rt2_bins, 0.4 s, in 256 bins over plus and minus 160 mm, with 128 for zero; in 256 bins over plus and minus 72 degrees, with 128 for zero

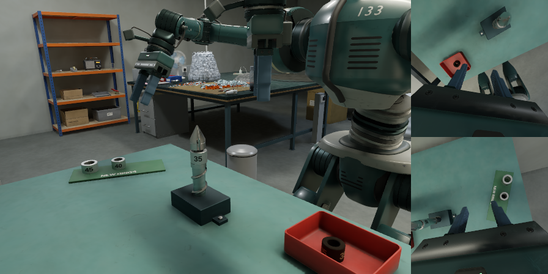R 488 -300 218, 49 5 -87, 11 -99 0, 52. L 379 35 259, 1 0 -100, -58 -82 -1, 54. Base. Camera 733 431 333, -49 -82 -28, -85 52 -3

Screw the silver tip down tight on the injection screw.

1 128 128 128 128 128 128 134 128 128 128 128 128 128 129 128 128 128
